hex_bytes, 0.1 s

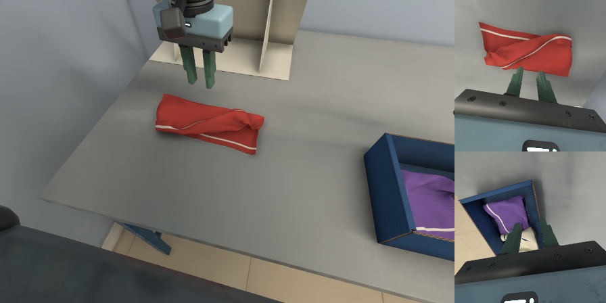R 348 216 204, 0 100 1, 24 -1 97, 35. L -50 249 345, 1 100 -1, -93 1 37, 27. Base. Head 14 55. Camera 363, 0 82 57, 100 0 0

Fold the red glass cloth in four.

800800800800800800ADB7E57FA8327F37F98C7C47800800800800800
